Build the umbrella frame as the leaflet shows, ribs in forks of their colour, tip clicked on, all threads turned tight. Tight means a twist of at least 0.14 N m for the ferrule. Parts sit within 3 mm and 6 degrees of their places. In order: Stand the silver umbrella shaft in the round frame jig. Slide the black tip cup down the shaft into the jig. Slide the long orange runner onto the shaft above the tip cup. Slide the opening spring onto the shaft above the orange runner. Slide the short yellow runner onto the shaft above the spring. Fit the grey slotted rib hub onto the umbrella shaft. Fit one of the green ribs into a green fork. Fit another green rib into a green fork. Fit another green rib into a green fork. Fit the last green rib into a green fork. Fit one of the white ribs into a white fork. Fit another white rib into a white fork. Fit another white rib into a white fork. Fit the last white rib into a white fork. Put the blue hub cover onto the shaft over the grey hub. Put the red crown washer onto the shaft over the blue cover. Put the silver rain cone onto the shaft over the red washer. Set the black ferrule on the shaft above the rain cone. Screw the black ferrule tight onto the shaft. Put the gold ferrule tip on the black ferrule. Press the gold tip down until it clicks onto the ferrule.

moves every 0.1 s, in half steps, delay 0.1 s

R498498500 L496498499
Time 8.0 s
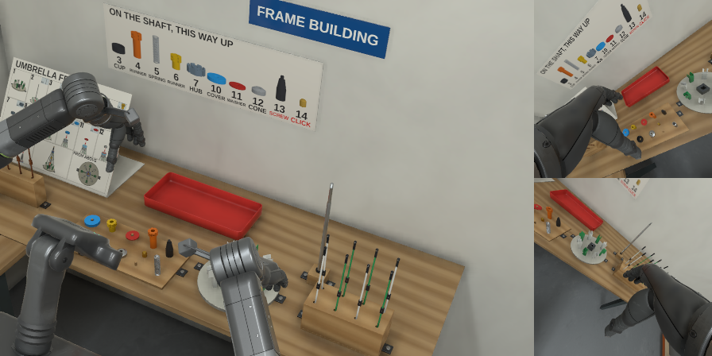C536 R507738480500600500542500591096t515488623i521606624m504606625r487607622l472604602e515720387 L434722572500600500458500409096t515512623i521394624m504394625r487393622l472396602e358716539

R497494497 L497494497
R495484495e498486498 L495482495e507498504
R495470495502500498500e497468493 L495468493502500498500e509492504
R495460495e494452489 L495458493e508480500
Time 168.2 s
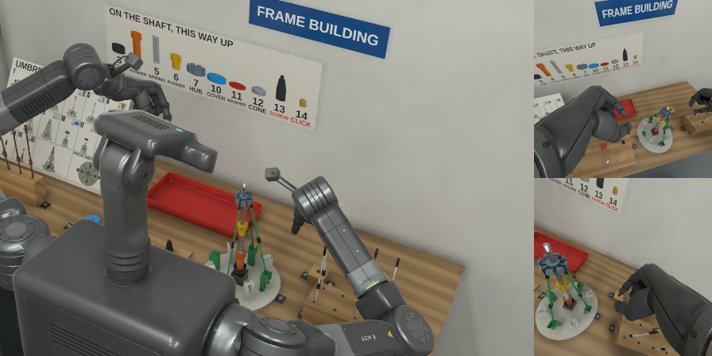C536 R535745547476596516548497588005t515532624i516562626m506543574r490540566l478539559e573732455 L456700569547586482464500407005t515468624i516439626m506457574r490460566l479461559e360693525

R590468460497496497500
R597484459496496499500
R599496460496496499500
R601502460495498497500
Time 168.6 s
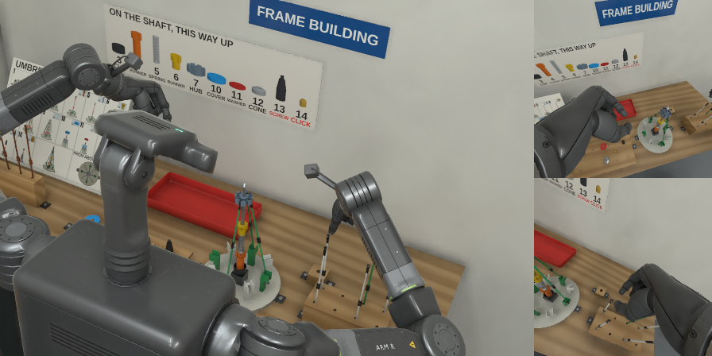C536 R554738538477596513545499589005t515532624i516562626m506543574r490540566l478539559e582725444 L456700569547586482464500407005t515468624i516439626m506457574r490460566l479461559e360693525

R592506462497498497500
R572510470498498498500
R550514478498498498500
R525514487
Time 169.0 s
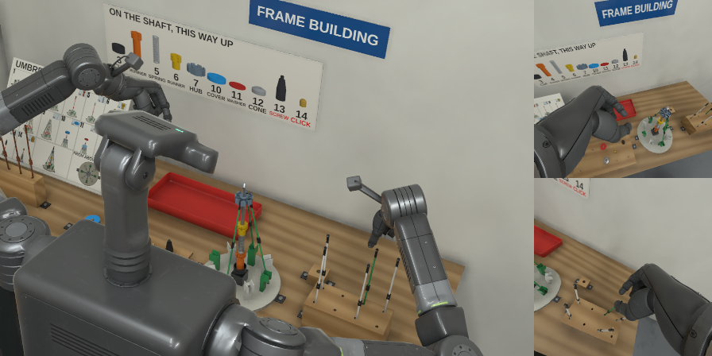C536 R573740531478597510543501590005t515532624i516562626m506543574r490540566l478539559e587723432 L456700569547586482464500407005t515468624i516439626m506457574r490460566l479461559e360693525

R507510495
R500504498
hold
hold
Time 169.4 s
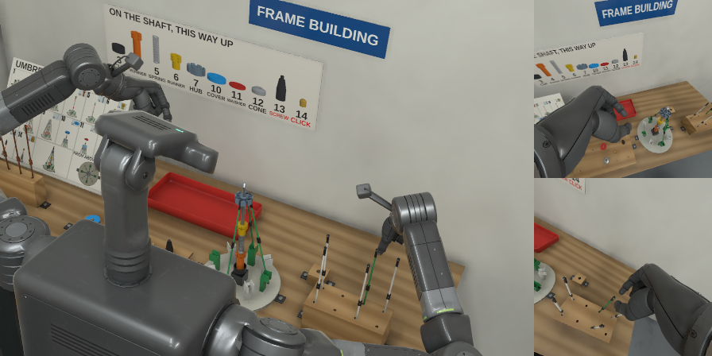C536 R577743530479597509543501590005t515532624i516562626m506543574r490540566l478539559e588724430 L456700569547586482464500407005t515468624i516439626m506457574r490460566l479461559e360693525

hold
hold
R497498497
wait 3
R498504500
R496510501498502500500
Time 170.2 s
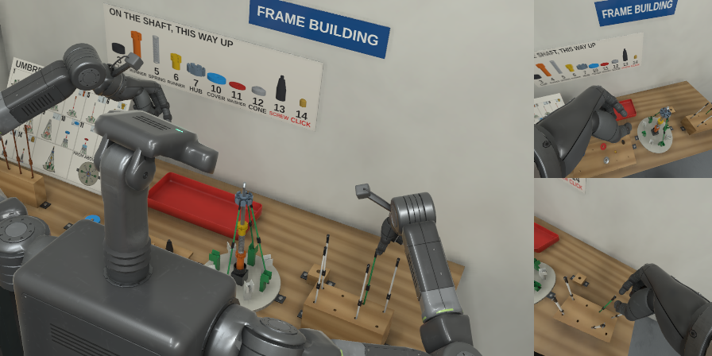C536 R576743529479597509543501590005t515532624i516562626m506543574r490540566l478539559e588724430 L456700569547586482464500407005t515468624i516439626m506457574r490460566l479461559e360693525

R493516503
R493520505498502500500
R493522503
R494518501
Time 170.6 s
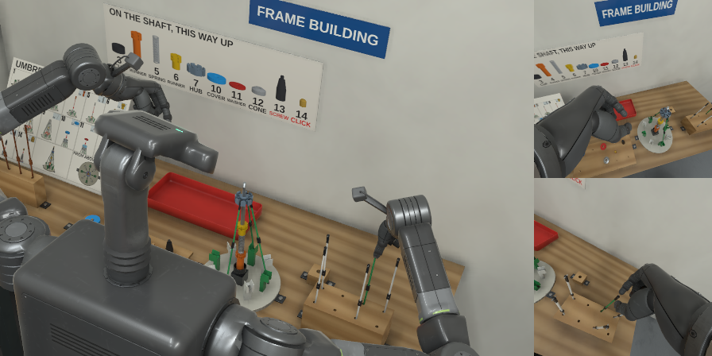C536 R575746530479597508544502590005t515532624i516562626m506543574r490540566l478539559e587725431 L456700569547586482464500407005t515468624i516439626m506457574r490460566l479461559e360693525

R496512499
R497506497
R498502498
hold
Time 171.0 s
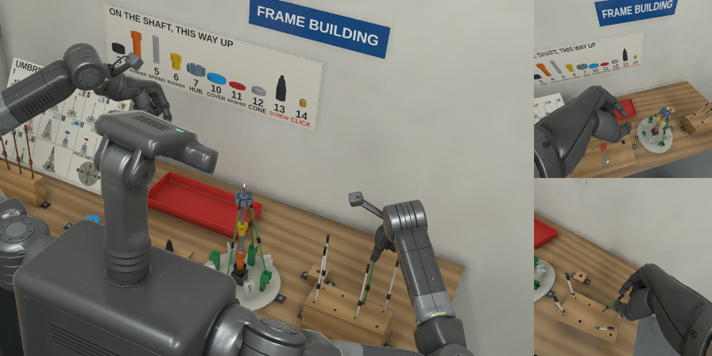C536 R574750531479597508544502590005t515532624i516562626m506543574r490540566l478539559e586727431 L456700569547586482464500407005t515468624i516439626m506457574r490460566l479461559e360693525

hold
Rt500502500i500497500
Rt500504500i500495500
Ri501494500
Rt500504500i501494500
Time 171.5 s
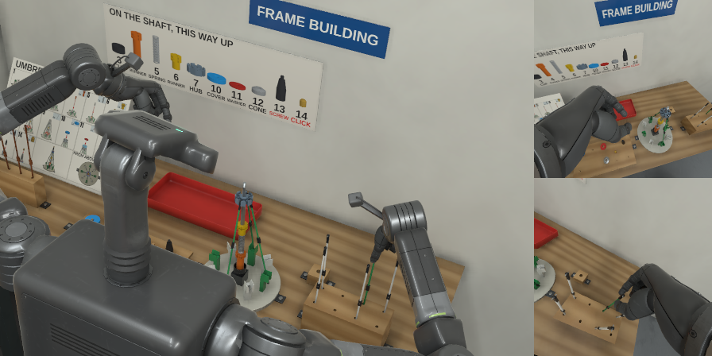C536 R574750531479597508544502590002t515534624i516559626m506543574r490540566l478539559e586727431 L456700569547586482464500407005t515468624i516439626m506457574r490460566l479461559e360693525

Rt500504500i501494500
Ri501495499
Rt500501500i500497499
Rt500504498i500494498
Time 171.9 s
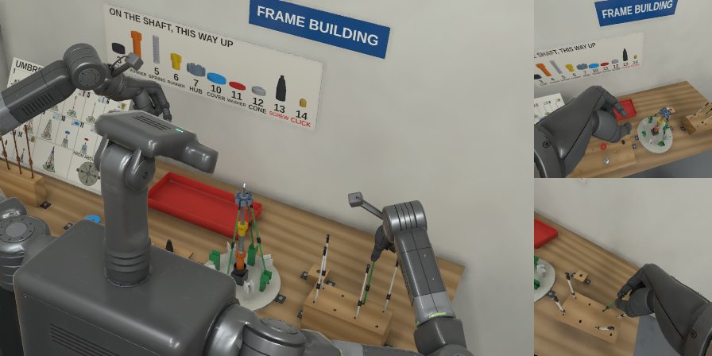C536 R574750531479597508544502590000t515537625i517553626m506543574r490540566l478539559e586727431 L456700569547586482464500407005t515468624i516439626m506457574r490460566l479461559e360693525

Rt501509497i501491497m500500497r500500497l501500498
Rt501510496i502490496
Rt501510497i502490496m500500497r500500497l501501497
R498496498m500500497r500500497 L501498496
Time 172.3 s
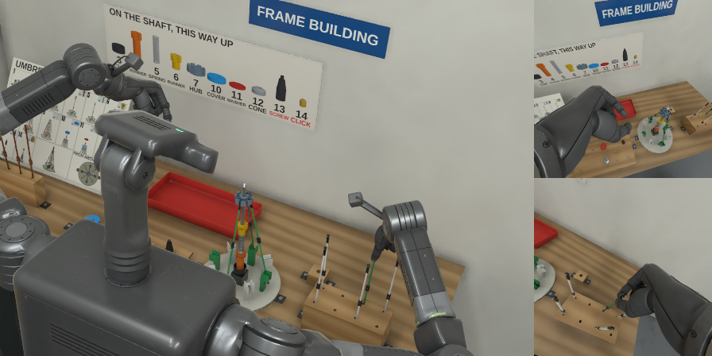C536 R574750531479597508544502590000t515538624i517552625m506544572r490540564l479539558e586727431 L456700569547586482464500407005t515468624i516439626m506457574r490460566l479461559e360693525

R500486498m500500497r500500497l500500498e504488499 L511504488500498498500
R500470498m500500497r500500497l500500498 L523512478500494498500
R502448498 L540522466501488496500
R500432498t502510497m500500497r500501497l500501498 L557532453499484494500
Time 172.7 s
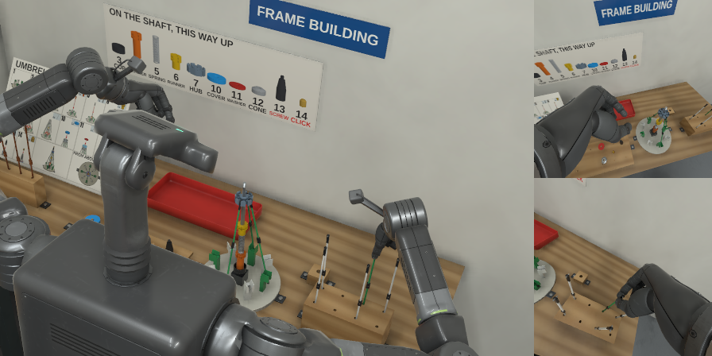C536 R574747531479597508544502590000t515538624i517552625m506544568r490540560l479540555e587725431 L459701567548586483465500406005t515468624i516439626m506457574r490460566l479461559e360693525

R500418498 L567538443499482494500
R500412498502500500500m500500497l500501498 L573542438499482494500
R497412495502498502500m500501498r499501498l500501498 L577544437500480492500
R488422491500496502500 L575544436500480492500e573510540
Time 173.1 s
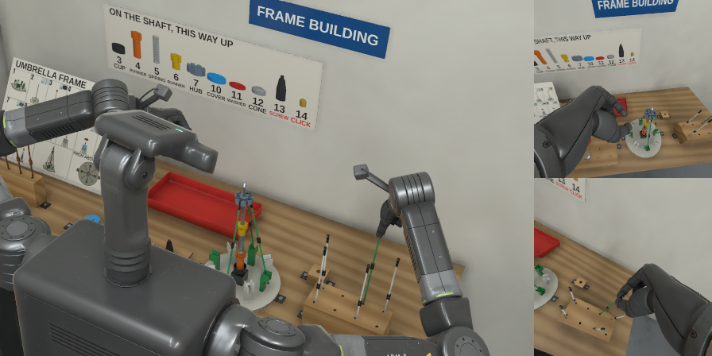C536 R575731531479597509544502590000t515538624i517552625m506544565r490541558l479541553e588719435 L473709556553584489478501403005t515468624i516439626m506457574r490460566l479461559e366695530

R464436486500490502500 L575544434500480492500e585512543
R441452479502482502500i501491497m500501499r500502499 L575542436500478492500e603514543
R420468473503476503500 L575544438497478493500
R406478470503472505500 L575542438497480493500
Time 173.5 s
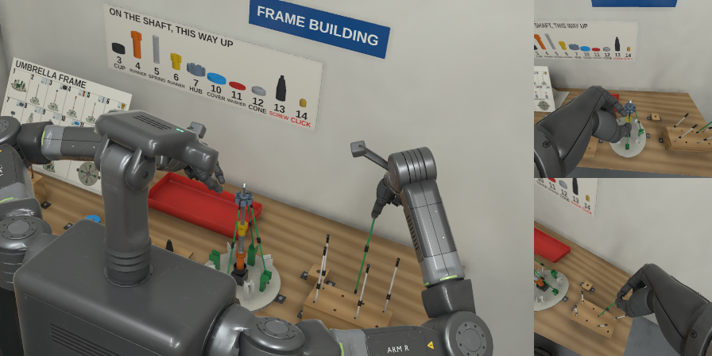C536 R567717528477597507537502593000t515539624i517552626m506545563r490542556l478542551e588714439 L490719543559581498493502400005t515468624i516439626m506457574r490460566l479461559e385698539

R399486474501470504500 L574544442500482492500
R399490484501472504500 L568542449499484494500e617530507
R396494500501476504500 L555540463499486496500e594524500
R399498515501480504500 L542534476501492496500e567522494
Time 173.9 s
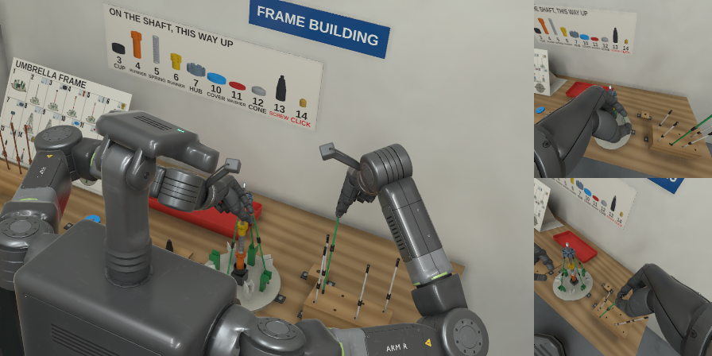C536 R547714523473596504517501598000t515539624i516553626m506545563r490543556l478542551e587715442 L506729531563578505506501400005t515468624i516439626m506457574r490460566l479461559e411704543

R403500524502484502500 L527526489500496498500e538518496
R411500526502486502500 L513516497
R432500520500490502500 L504506501
R456498513500494500500
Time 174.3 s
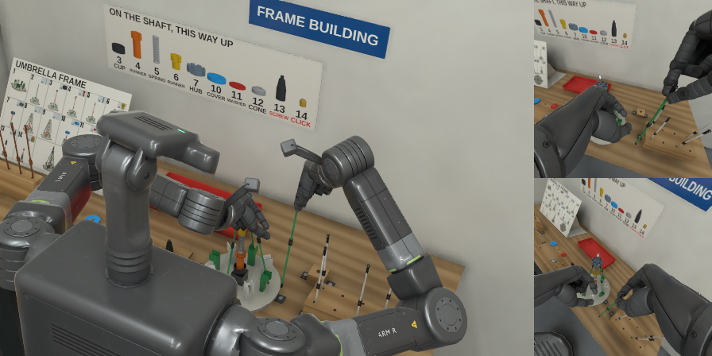C536 R527714527471596501504501600000t515539624i516553626m506545563r490543556l478542551e580716454 L513735528564577508511501401005t515468624i516439626m506457574r490460566l479461559e421708542

R480498506
R494498501
R498498498502500502500
hold
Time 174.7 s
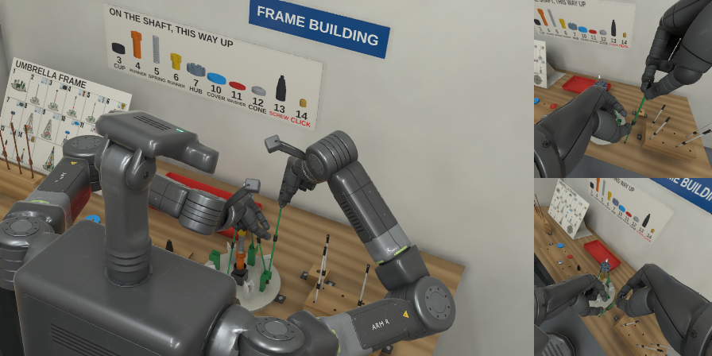C536 R521714529471596500502501600000t515539624i516553626m506545563r490543556l478542551e578715458 L513735529564577508511501401005t515468624i516439626m506457574r490460566l479461559e421708542

hold
hold
hold
L496498499
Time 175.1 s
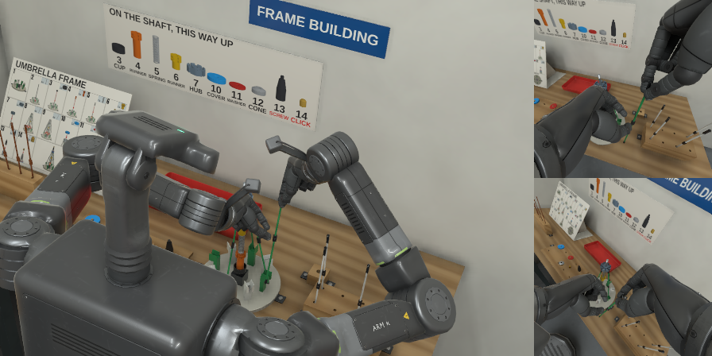C536 R521714529470595500502500600000t515539624i516553626m506545563r490543556l478542551e578716458 L513735529564577508511501401005t515468624i516439626m506457574r490460566l479461559e421708542

L496498501
hold
hold
hold
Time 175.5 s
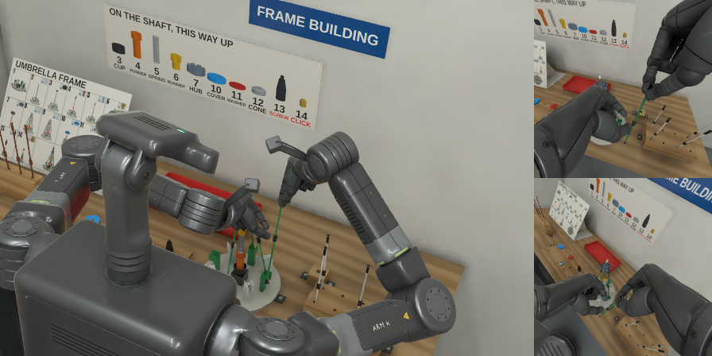C536 R521714529470595500502500600000t515539624i516553626m506545563r490543556l478542551e578716458 L513735529564577508511501401005t515468624i516439626m506457574r490460566l479461559e420708542

L501502496
L505508497498500498500
L511516498
L515518497498502498500
L515518497
